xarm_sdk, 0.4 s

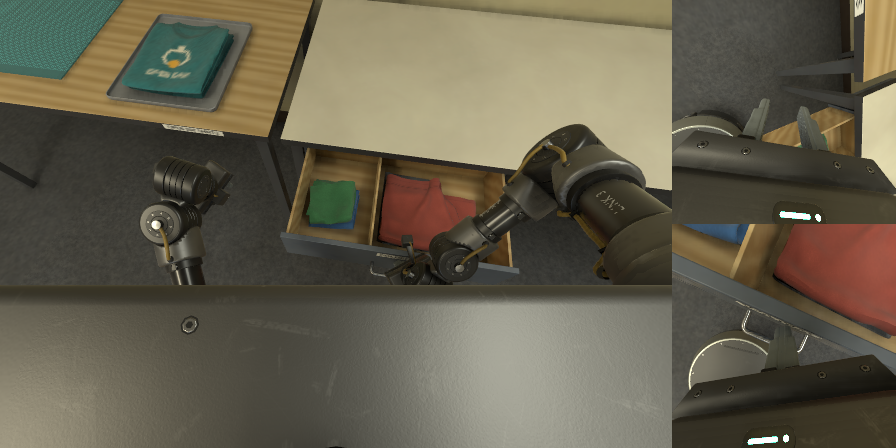R 330 -174 93, 45 7 -89, 43 -89 15, 0. L 477 288 238, 42 7 -91, 75 -58 30, 40. Base. Head 0 66. Camera 109 0 866, 41 0 -91, 0 -100 0
right.set_servo_cartesian([329.7, -173.6, 92.5, 170.5, -25.4, 30.1])
right.set_gripper_position(0)
left.set_servo_cartesian([477.2, 287.5, 238.3, 161.5, -17.2, 58.0])
left.set_gripper_position(308)
base.move(0.0, 0.0, 0.0)
head.move(0.0, 66.0)

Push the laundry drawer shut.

right.set_servo_cartesian([361.8, -180.6, 92.2, 169.5, -27.8, 28.3])
left.set_servo_cartesian([477.6, 287.1, 238.4, 161.5, -17.2, 58.0])
head.move(0.1, 65.9)
